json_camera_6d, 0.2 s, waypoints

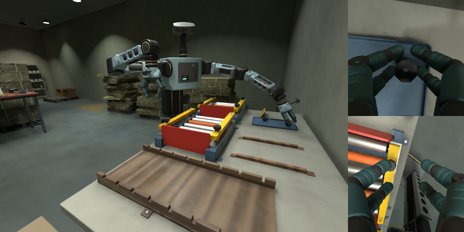R -103 -106 788, 3 96 28, -96 -5 26, 39, tips 19 -28 131, 19 28 131, -19 28 131, -19 -28 131. L 766 35 1020, 48 87 6, -38 27 -88, 7, tips 19 13 128, 19 -10 127, -19 -22 131, -19 22 131. Base. Camera 379, -3 -96 -28
{"right": {"position": [-0.103, -0.106, 0.788], "rotation": [-0.263, 0.279, -0.924, -0.964, -0.049, 0.260], "gripper": 0.039, "thumb": [0.019, -0.028, 0.131], "index": [0.019, 0.028, 0.131], "middle": [-0.019, 0.028, 0.131], "ring": [-0.019, -0.028, 0.131]}, "left": {"position": [0.766, 0.035, 1.020], "rotation": [0.790, -0.401, -0.463, -0.380, 0.271, -0.884], "gripper": 0.007, "thumb": [0.019, 0.013, 0.128], "index": [0.019, -0.010, 0.127], "middle": [-0.019, -0.022, 0.131], "ring": [-0.019, 0.022, 0.131]}, "base": [0.000, 0.000, 0.000]}

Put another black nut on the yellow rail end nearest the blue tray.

{"right": {"position": [-0.103, -0.106, 0.788], "rotation": [-0.263, 0.278, -0.924, -0.964, -0.048, 0.260], "gripper": 0.039, "thumb": [0.019, -0.028, 0.131], "index": [0.019, 0.028, 0.131], "middle": [-0.019, 0.028, 0.131], "ring": [-0.019, -0.028, 0.131]}, "left": {"position": [0.754, -0.010, 1.005], "rotation": [0.791, -0.401, -0.463, -0.381, 0.270, -0.884], "gripper": 0.006, "thumb": [0.019, 0.013, 0.128], "index": [0.019, -0.009, 0.127], "middle": [-0.019, -0.007, 0.126], "ring": [-0.019, 0.007, 0.126]}, "base": [0.000, 0.000, 0.000]}
